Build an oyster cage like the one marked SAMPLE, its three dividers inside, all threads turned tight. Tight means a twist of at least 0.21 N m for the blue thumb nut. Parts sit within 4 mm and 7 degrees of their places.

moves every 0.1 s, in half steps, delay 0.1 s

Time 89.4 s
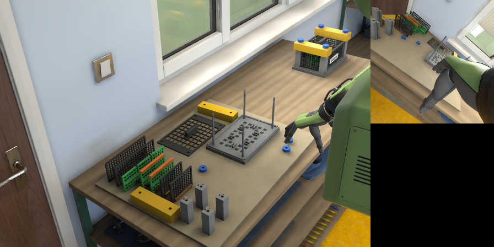C533 R587726548500600500417500555096t515488623i521606624m504606625r487607622e647620515

hold
R500494500
R500480500e500480500
R500466500e500466500
R500460498e500460500
R500466498e500466498
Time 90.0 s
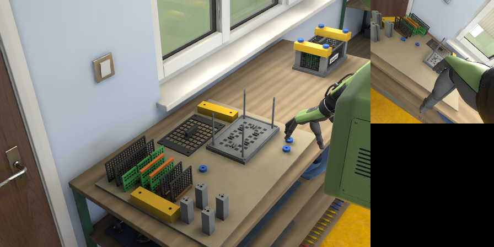C533 R587720548500600500417500555096t515488623i521606624m504606625r487607622e647614515

R500480498e500482498
hold
hold
hold
B501500503
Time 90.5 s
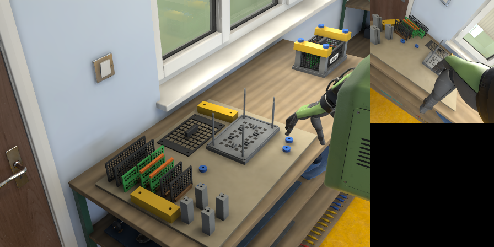C533 R587718548500600500417500555096t515488623i521606624m504606625r487607622e647612514

B502500508
B503500516
B504500524
R496500499 B506500532
B507500539
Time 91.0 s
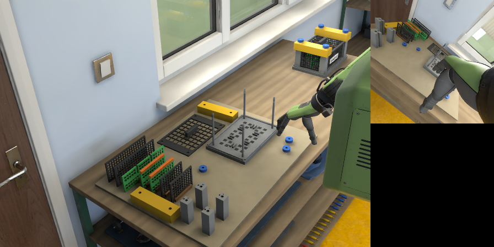C533 R576718548500600500413500550096t515488623i521606624m504606625r487607622e638612519

B508500545
B510500551
R498498500 B511501557
B512501563
B513501568
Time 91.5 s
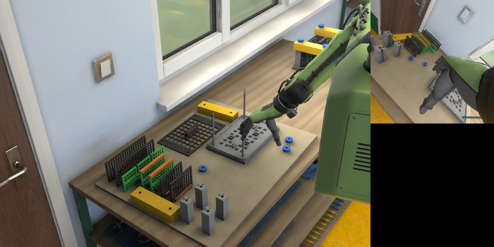C533 R542717545500600500405500532096t515488623i521606624m504606625r487607622e609612528

R499500498 B514501572
B514501576
B515501579
B516501583
B516501584
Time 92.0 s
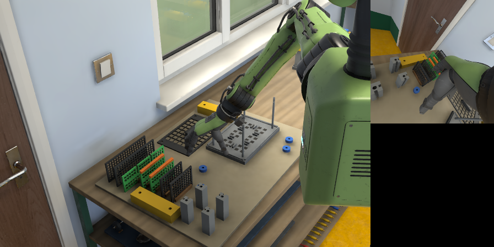C533 R497717529500600500400500505096t515488623i521606624m504606625r487607622e566612531

B516502587
R499498498 B516502587
B517502588
B517502586
B517502586
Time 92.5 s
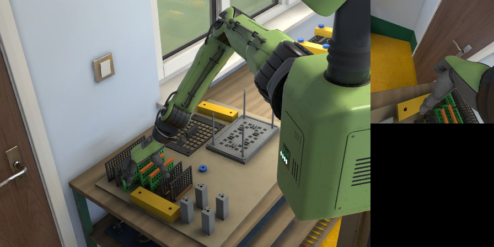C533 R453717495500600500404500473096t515488623i521606624m504606625r487607622e518612520

B516502584
B515502581
B515501578
B514501574
R502500500 B513501572
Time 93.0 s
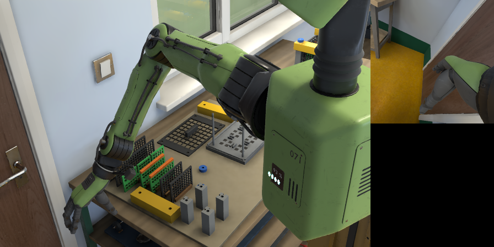C533 R423717454500600500416500446096t515488623i521606624m504606625r487607622e478612496

B512501568
B512501562
B511501556
B509501550
B508501544
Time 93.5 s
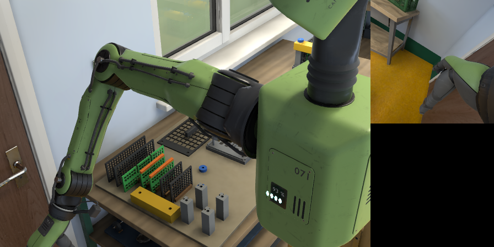C533 R410717418500600500430500429096t515488623i521606624m504606625r487607622e454612472

R501500502 B507501537
B506501530
B504501523
B503501516
R501500502 B501501508
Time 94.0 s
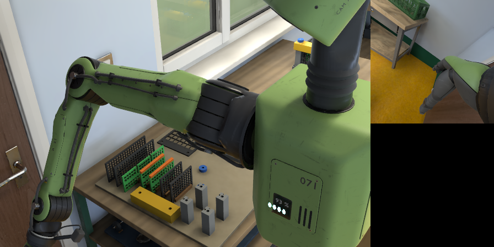C533 R406718401500600500437500422096t515488623i521606624m504606625r487607622e445612459

B498501502
B493501501
B486501501
B478501503
B471500505
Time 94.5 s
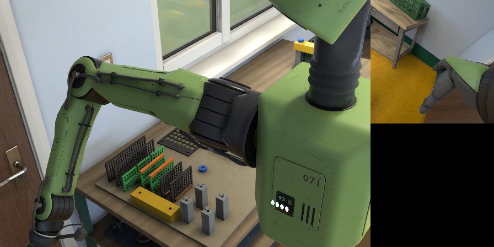C533 R409718406500600500437500423096t515488623i521606624m504606625r487607622e449612464

B464500507
B458500506
B452500505
B447500506
B441499505
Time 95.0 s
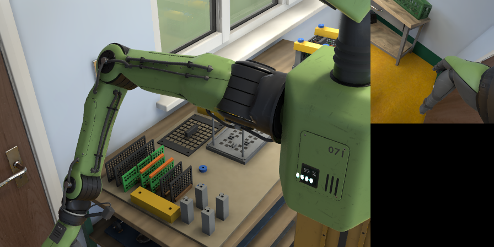C533 R424718423500600500437500422096t515488623i521606624m504606625r487607622e463612481

B437499505
B433499504
B430499503
B427499503
B426499502
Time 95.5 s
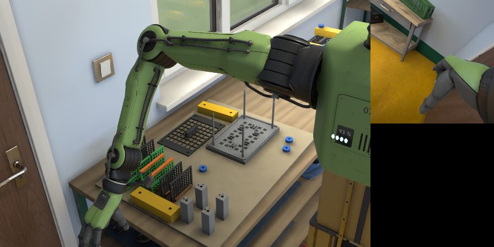C533 R446718450500600500438500422096t515488623i521606624m504606625r487607622e485612507

B425499501
B424499500
B426499500
B427499499
B428499499
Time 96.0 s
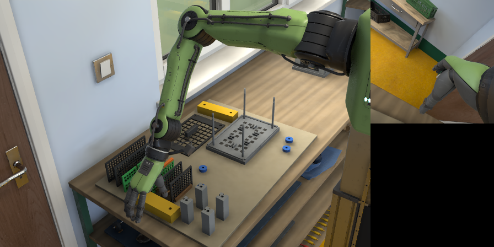C533 R470718480500600500438500421096t515488623i521606624m504606625r487607622e509612538

B431499499
B435500499
B439500498
B443500499
B448500500
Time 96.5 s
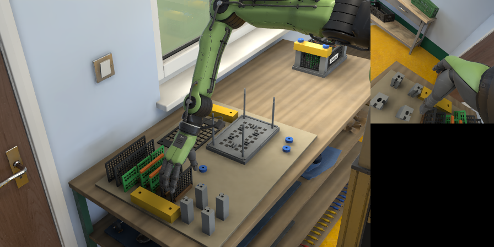C533 R491717507500600500438500422096t515488623i521606624m504606625r487607622e529612564

B454500500
B460500500
B466500500
B473500500
B480500500
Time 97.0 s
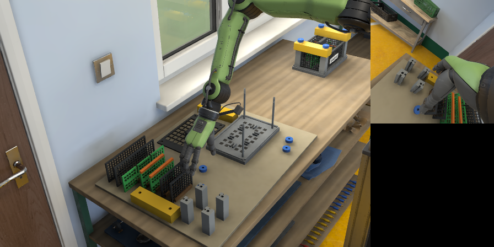C533 R504717522500600500438500422096t515488623i521606624m504606625r487607622e542612580

B488500500
B495500500
hold
hold
hold
